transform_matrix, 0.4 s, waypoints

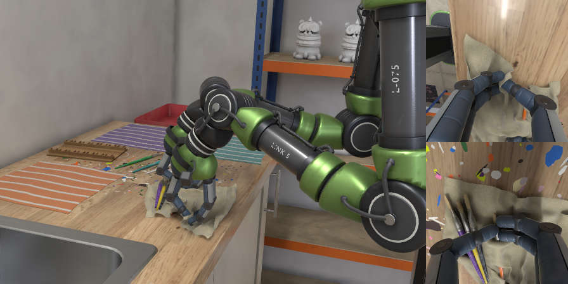R 465 -70 913, -2 0 -100, -97 -23 2, 0, tips 0 -7 128, 12 7 131, -12 8 132. L 376 96 925, -2 -8 -100, 100 6 -3, 0, tips 0 14 143, 12 3 144, -12 4 145. Base. Camera 86 950 1330, 28 -92 -27, -95 -30 5
right matrix: 0.231 -0.973 -0.021 0.465 -0.973 -0.231 0.004 -0.070 -0.008 0.019 -1.000 0.913; gripper: 0.000; thumb: 0.000 -0.007 0.128; index: 0.012 0.007 0.131; middle: -0.012 0.008 0.132
left matrix: -0.060 0.998 -0.022 0.376 0.995 0.058 -0.079 0.096 -0.077 -0.026 -0.997 0.925; gripper: 0.000; thumb: 0.000 0.014 0.143; index: 0.012 0.003 0.144; middle: -0.012 0.004 0.145
base: 0.000 0.000 0.000

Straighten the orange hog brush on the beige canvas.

right matrix: 0.231 -0.973 -0.021 0.465 -0.973 -0.231 0.004 -0.072 -0.008 0.019 -1.000 0.916; thumb: 0.000 -0.004 0.127; index: 0.012 0.003 0.129; middle: -0.012 0.004 0.130
left matrix: -0.060 0.998 -0.023 0.376 0.995 0.058 -0.080 0.096 -0.078 -0.027 -0.997 0.924; thumb: 0.000 -0.003 0.135; index: 0.012 0.015 0.138; middle: -0.012 0.017 0.137
